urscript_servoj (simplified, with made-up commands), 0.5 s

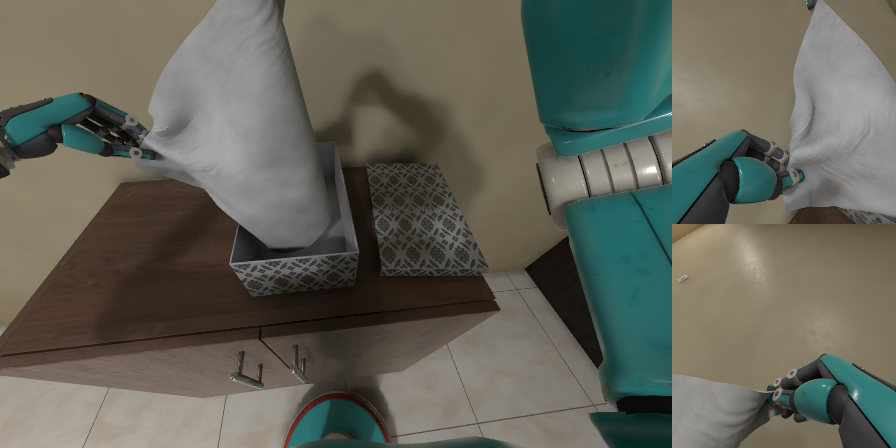R joints 97 29 -39 113 56 -68 47, 372 10 384, 49 58 -65, 58 34 74, 0, tips 9 29 83, 14 34 83, 3 30 84, -8 28 80, -17 30 72. L joints 47 79 -17 120 94 -42 20, 371 175 243, 35 -51 -79, -81 26 -53, 0, tips 11 -27 83, 13 -38 82, 2 -33 85, -8 -28 80, -18 -30 72. Torso joints 293. Head -6 50. Camera 127 -7 378, 64 -7 -76, -11 -99 0
right: servoj([1.6867, 0.5079, -0.6890, 1.9669, 0.9850, -1.1853, 0.8119])
right: rq_move(255)
right: set_thumb([0.009, 0.029, 0.083])
right: set_index([0.014, 0.034, 0.083])
right: set_middle([0.003, 0.030, 0.084])
right: set_ring([-0.008, 0.028, 0.080])
right: set_little([-0.017, 0.030, 0.072])
left: servoj([0.8209, 1.3824, -0.3017, 2.1004, 1.6409, -0.7399, 0.3498])
left: rq_move(255)
left: set_thumb([0.011, -0.027, 0.083])
left: set_index([0.013, -0.038, 0.082])
left: set_middle([0.002, -0.033, 0.085])
left: set_ring([-0.008, -0.028, 0.080])
left: set_little([-0.018, -0.030, 0.072])
set_torso([0.293])
set_head([-0.1102, 0.8658])

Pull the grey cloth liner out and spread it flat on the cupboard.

right: rq_move(253)
right: set_thumb([0.012, 0.050, 0.073])
right: set_index([0.012, 0.021, 0.077])
right: set_middle([0.003, 0.023, 0.080])
right: set_ring([-0.008, 0.029, 0.080])
right: set_little([-0.017, 0.031, 0.072])
left: set_thumb([0.012, -0.045, 0.075])
left: set_index([0.014, -0.031, 0.079])
left: set_middle([0.003, -0.024, 0.080])
left: set_little([-0.018, -0.030, 0.073])
